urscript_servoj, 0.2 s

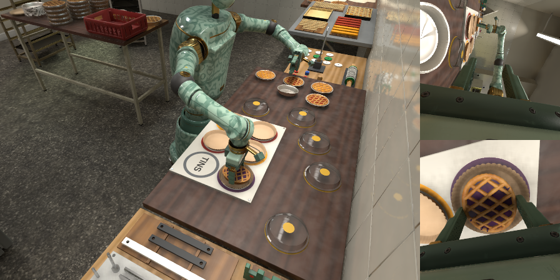R joints 115 71 -116 58 -107 95 -44, 495 -626 40, 2 0 -100, 0 -100 0, 85. L joints 79 57 -83 97 -21 59 -29, 511 118 139, 1 -100 -1, 0 -1 100, 46. Torso joints 245. Base. Camera 699 -1275 790, -33 68 -66, 90 44 0
servoj([2.0082, 1.2311, -2.0303, 1.0090, -1.8689, 1.6641, -0.7605]) # right
rq_move(57) # right
servoj([1.3825, 0.9909, -1.4506, 1.6844, -0.3645, 1.0217, -0.5124]) # left
rq_move(148) # left
set_torso([0.245])
set_base([0.000, 0.000, 0.0000])

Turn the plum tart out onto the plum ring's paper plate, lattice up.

servoj([2.0080, 1.2306, -2.0301, 1.0063, -1.8691, 1.6662, -0.7634]) # right
rq_move(11) # right
set_base([0.000, 0.000, -0.0001])
